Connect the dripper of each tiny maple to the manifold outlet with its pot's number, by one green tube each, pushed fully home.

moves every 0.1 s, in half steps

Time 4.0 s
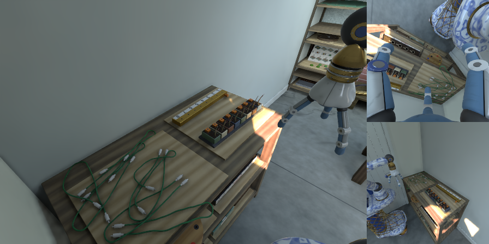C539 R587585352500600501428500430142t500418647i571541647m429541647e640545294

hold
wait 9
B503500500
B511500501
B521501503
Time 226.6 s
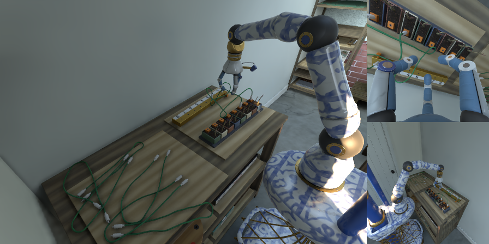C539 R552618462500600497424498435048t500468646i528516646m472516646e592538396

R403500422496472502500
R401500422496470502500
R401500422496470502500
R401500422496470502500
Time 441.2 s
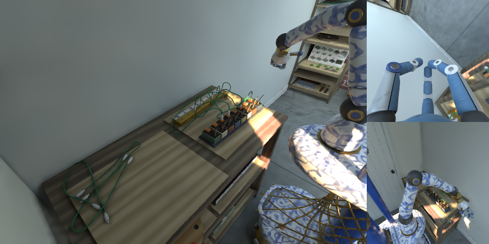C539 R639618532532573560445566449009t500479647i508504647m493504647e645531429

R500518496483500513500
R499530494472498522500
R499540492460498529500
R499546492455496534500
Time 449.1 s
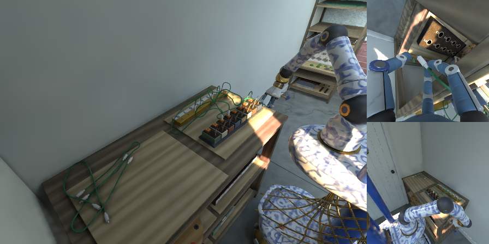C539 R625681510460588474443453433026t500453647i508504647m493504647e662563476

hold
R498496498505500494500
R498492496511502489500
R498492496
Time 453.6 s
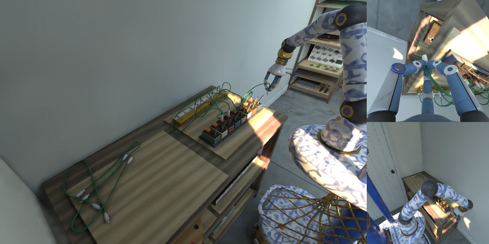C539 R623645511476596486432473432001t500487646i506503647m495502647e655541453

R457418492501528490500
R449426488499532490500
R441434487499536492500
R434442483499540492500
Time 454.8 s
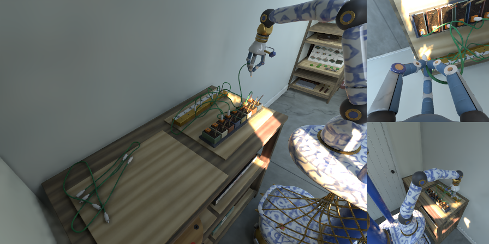C539 R588610503486599501401486498001t500487646i506503647m495502646e642534435

R494494501500504500500
hold
R500500500
hold
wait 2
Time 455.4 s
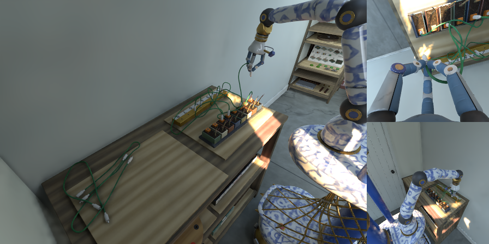C539 R588609503486599502401486500001t500487646i506503647m495502646e642534435

R491510487502500500500
R477522470
R466536453502500500500
R461550447
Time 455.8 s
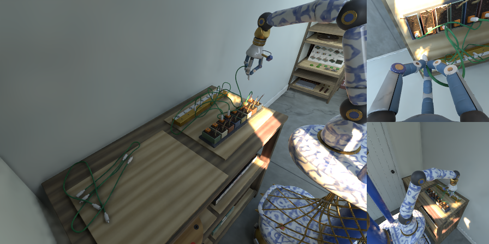C539 R584614497487599503401487500001t500487646i506503647m495502646e641534433

R470568458
R482582473
R491584489
R498580496
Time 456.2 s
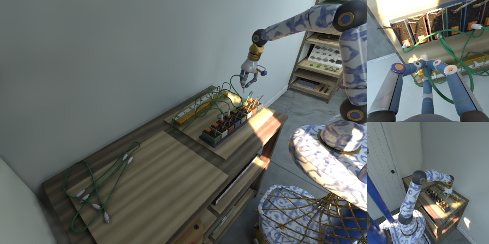C539 R579628491487599503401487500001t500487646i506503647m495502646e638535434

R500558500502500500500
R502534500
R500514498
R500508500
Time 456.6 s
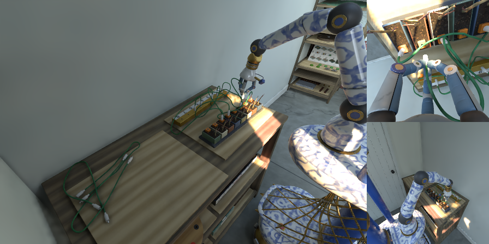C539 R579639491487599504401487500001t500487646i506503647m495502646e635537436

hold
hold
hold
R511500487502500500500
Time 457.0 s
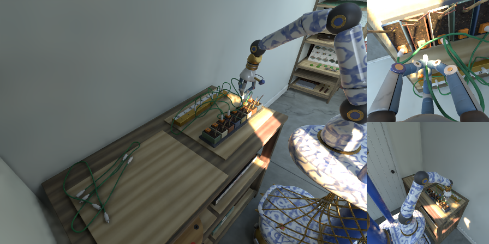C539 R579640491487599504401487500001t500487646i506503647m495502646e635537436

R520502476504500500500
R522502472506500499500
R518504476506500498500
R511506487
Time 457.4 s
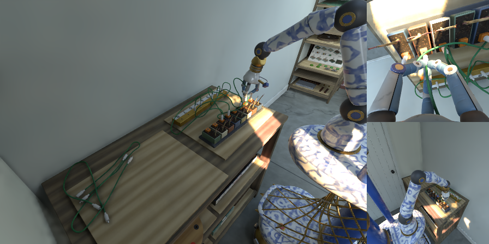C539 R583640486487599507401487499001t500487646i506503647m495502646e638534432

R504508498
R498508504
R496506504
R498506504
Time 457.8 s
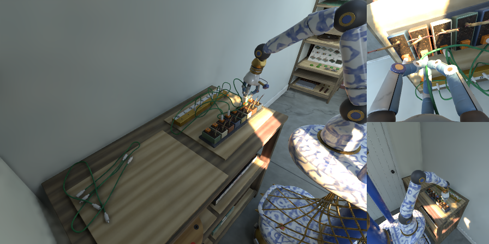C539 R583642486488599508401488500001t500487646i506503647m495502646e638535432

R498506504
R500508502496500494500
R504510500493500489500
R504512500491500485500
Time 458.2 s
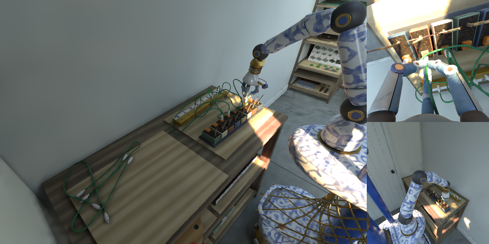C539 R583643487492600505400492500001t500487646i506503646m495502646e636536434

R504512498491502485500
R504510498493502489500
R504510500496500494500
hold
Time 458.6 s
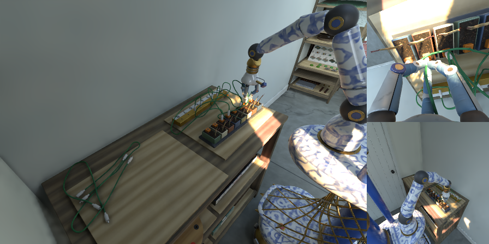C539 R584643486499600501400499500000t500487646i505503646m496502646e633538436

hold
hold
R502512500
R502516500
R502520500e488506499
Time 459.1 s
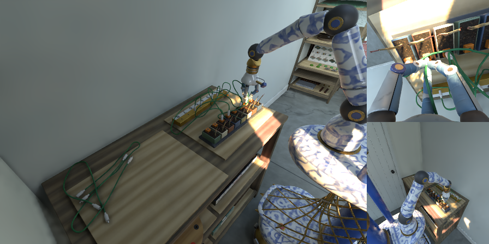C539 R584644486499600500400499500000t500486646i505503646m496502646e633538436

R502522500
R502522498
R502524500
hold
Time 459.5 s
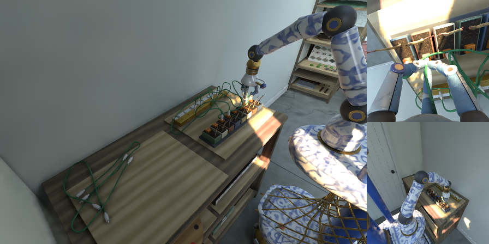C539 R584645486499600500400499500000t500486646i506503646m496501645e631539436

R504516498
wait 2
R504520498
R504522498
R504524498
R504526498
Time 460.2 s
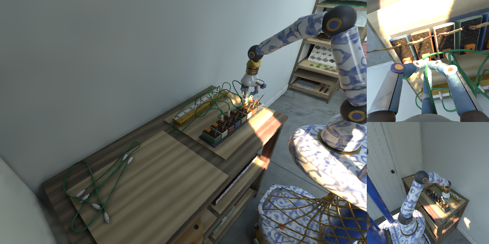C539 R584645486498600501400498500000t500487645i505503646m496501645e631539436

R504526498
hold
hold
R504510498
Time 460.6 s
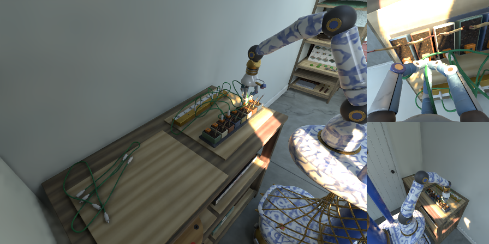C539 R584645486498600501400498500000t500487645i505504646m496502645e631539436

R502498498
R502494498
R502492498
hold
hold
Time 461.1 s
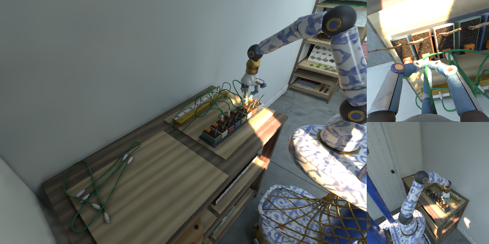C539 R584645486499600500400499500000t500486646i505504646m496502646e632539435

hold
R502498500t500507496i489493492m510495493
R502500500t500497499i503501497m497503498
Rt500486501i518509500m482511501
R502496498t500482501i523512501m477514501
R500494498t500482501i520511502m480512502
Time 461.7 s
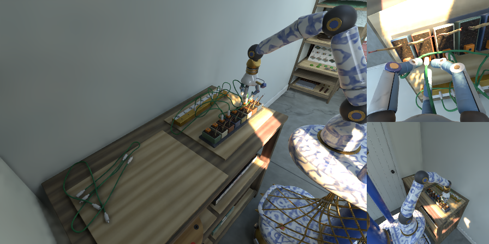C539 R584644486499600500400499500027t500475646i518510646m483510646e632538435

R500490500t500487501i510506501
R500472502t500491500
R502448502
R502418500t500497500
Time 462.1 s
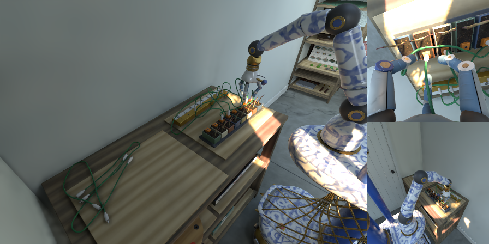C539 R584638486499600500400499501051t500463646i528516647m472516647e634537434

R502396500t500500501
R500390500t500502501
R500400500t500505500
R500426500
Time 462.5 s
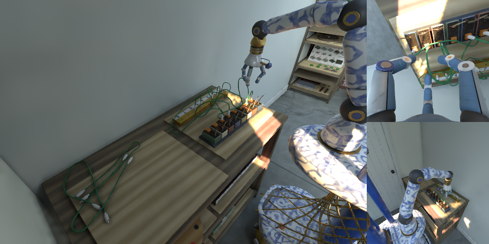C539 R584619486499600500400499501051t500464647i528516647m472517647e639533429

R500452500
R500478500
Rt500501500
R500500500
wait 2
